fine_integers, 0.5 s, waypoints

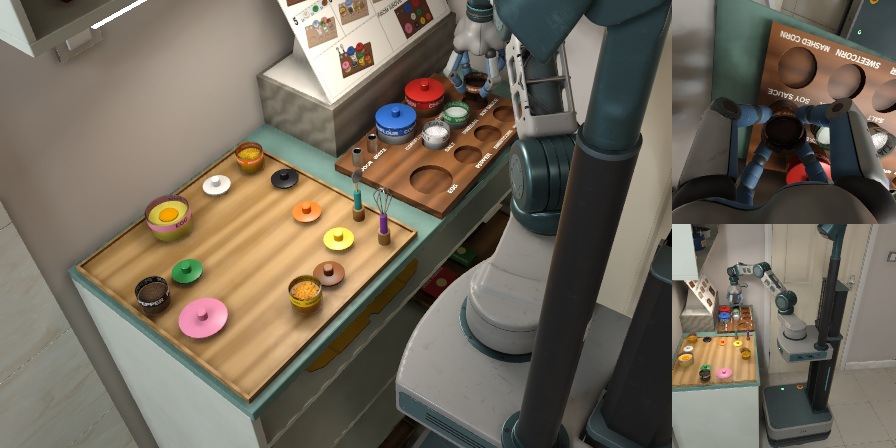R 416 -530 893, -1 1 -100, 51 86 0, 49, tips 0 -34 156, 34 0 156, 0 33 156, -34 0 156. Base. Camera -188 668 1838, 46 -53 -72, -80 -60 -7
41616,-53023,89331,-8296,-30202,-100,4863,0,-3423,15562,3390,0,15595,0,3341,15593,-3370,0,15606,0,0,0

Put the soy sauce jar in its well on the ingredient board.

41616,-53023,88931,-8324,-30220,-15,3398,0,-1015,14497,-342,0,13562,0,-403,13481,521,0,13482,-6,2,-4
